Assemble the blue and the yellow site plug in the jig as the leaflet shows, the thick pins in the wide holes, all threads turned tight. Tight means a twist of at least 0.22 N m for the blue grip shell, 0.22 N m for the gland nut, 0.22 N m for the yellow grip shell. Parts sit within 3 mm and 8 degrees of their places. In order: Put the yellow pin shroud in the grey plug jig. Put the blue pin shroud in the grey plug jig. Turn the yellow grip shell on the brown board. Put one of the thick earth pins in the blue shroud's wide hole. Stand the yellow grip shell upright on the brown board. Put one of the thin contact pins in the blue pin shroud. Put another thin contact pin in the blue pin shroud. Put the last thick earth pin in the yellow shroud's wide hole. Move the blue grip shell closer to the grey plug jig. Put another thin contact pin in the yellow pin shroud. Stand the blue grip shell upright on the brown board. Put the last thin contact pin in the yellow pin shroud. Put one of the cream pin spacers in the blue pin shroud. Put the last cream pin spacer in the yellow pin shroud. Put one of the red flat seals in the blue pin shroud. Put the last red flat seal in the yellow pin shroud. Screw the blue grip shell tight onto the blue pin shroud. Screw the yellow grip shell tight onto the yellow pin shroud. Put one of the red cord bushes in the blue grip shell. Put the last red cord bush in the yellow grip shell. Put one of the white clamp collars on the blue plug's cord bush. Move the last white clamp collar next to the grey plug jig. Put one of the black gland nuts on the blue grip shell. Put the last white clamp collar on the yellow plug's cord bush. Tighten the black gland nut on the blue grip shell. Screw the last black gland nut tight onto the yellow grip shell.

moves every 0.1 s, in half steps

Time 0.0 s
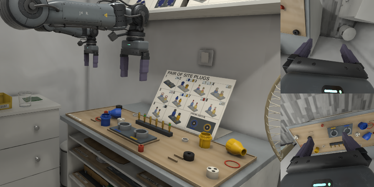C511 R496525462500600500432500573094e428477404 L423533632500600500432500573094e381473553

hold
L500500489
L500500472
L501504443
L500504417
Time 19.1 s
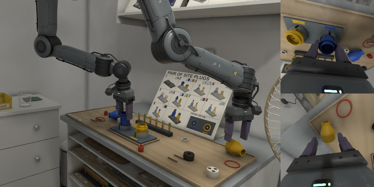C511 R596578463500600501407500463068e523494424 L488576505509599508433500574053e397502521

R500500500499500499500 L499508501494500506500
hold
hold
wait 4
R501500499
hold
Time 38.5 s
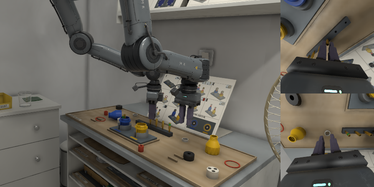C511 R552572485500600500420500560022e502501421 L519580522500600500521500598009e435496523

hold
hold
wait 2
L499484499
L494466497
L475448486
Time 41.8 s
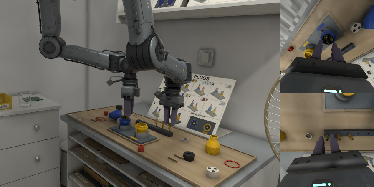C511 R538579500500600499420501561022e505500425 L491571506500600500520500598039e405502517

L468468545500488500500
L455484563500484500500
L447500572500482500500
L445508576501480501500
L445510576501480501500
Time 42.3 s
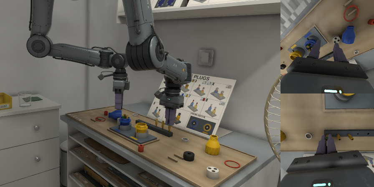C511 R538579500500600499420500561009e505500425 L478569524500600500504500600043e392502513

L447512574500480500500
L448516573500480500500
L453528566500482500500
L460538556500484500500
L473536541501490501500
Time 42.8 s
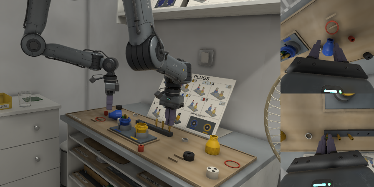C511 R538579500500600499420500561009e505500425 L465576542500600499487501599043e385500511

L484526524503494500500
L493512510
hold
L501500499
hold
R500498500 L500502500
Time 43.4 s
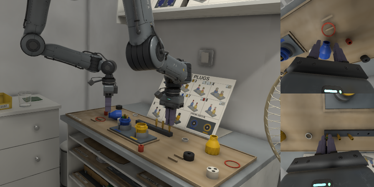C511 R538579500500600499420500561009e505500425 L464579544500600500485500599043e384500513

R500484500 L501512499
R497464500 L501526499499500501500
R483440494 L500536500
R463426485 L500538500
R438436471 L497530500e501500524
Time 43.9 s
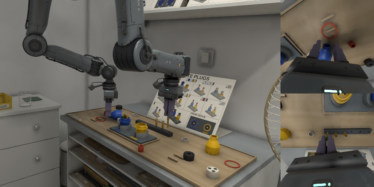C511 R534566498500600500420500561009e493502426 L464586544499600500485500599043e385500517

R420452461 L500518500500500500460
R410462457 L499510499500500500460
R410466457e413488465 L500504497499500499460
R411480461e435486457
R423498467 L501498501500500500467
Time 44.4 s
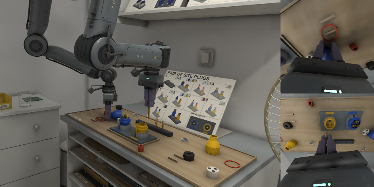C511 R511556487501600500421501561009e469500417 L463589544500600499485501599027e385500519

R451526478
R480548491501500501500
R496546499
R500532500
R499522501
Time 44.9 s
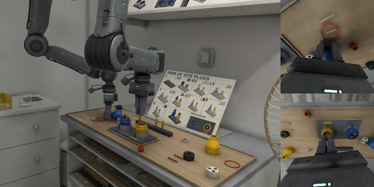C511 R504565484500600500420500561009e481500406 L464588544500600499485501599026e385500519

R500516500
R501510499 L500500500
hold
hold
hold
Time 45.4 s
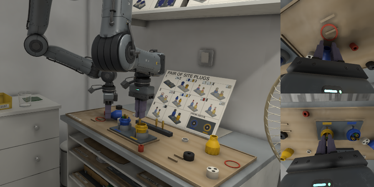C511 R505568484500600500421500561009e484500404 L464589544500600499485501599026e385500519

R500506500 L500486500
R500516500 L497470494
R500524500 L489464469
R500526500 L478468440
R500522500 L470488420
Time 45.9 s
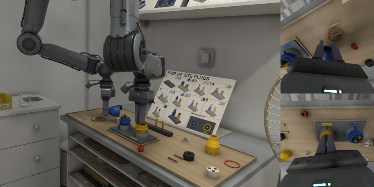C511 R505573484500600500420500561009e491500403 L461581535500600500485500599026e380499515

R499518499500500500510 L468510419
R500510500500500500509 L475526437
L485532462
L495528483
R500498500 L499520496
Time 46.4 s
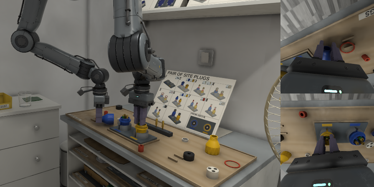C511 R505575484500600500421500561018e494500403 L456588523500600500485500599026e374497519

R503484503 L500510500
R510472510500502500504
R535478530500506500500
R563492553500512500500
R578502566500514500500
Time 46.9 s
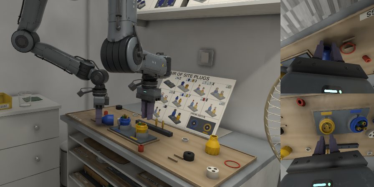C511 R514571493500600500425500566020e489502412 L456589523500600499485500599026e374497519

R580510567500514500500e551502578
R580512567500514500500
R576514563499514499500
R549524544
R522530520501504499500
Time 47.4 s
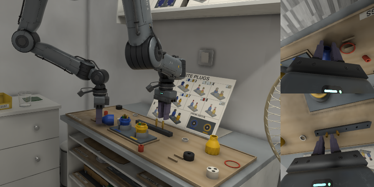C511 R532576508500600499432500573022e504500430 L456589523500600500485500599026e374497519

R508530503
R501522499
R500510500
hold
hold
R500500500500500500478
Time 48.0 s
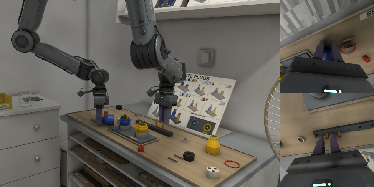C511 R532580508500600500432500574022e507500430 L456589523500600499485500599026e374497519

hold
hold
hold
hold
hold
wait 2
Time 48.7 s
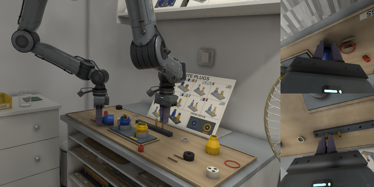C511 R532580508500600500432500574009e507500430 L456589523500600499485500599026e374497519

R500484500 L500500500500500500513
R497464500
R487440493
R478424480 L500498500
R458432460 L500488500
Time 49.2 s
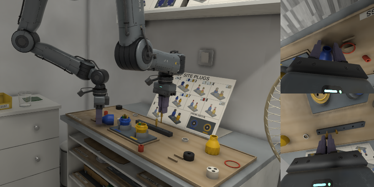C511 R529565505500600501432500574009e496502430 L456588523500600499485500599039e374497519

R441448440 L501474501501500496529
R433458431 L510458502503500480500
R431464433e399490468 L521448502505500465500
R438482443 L532460505508500448500
R454506456 L540476506509500435500
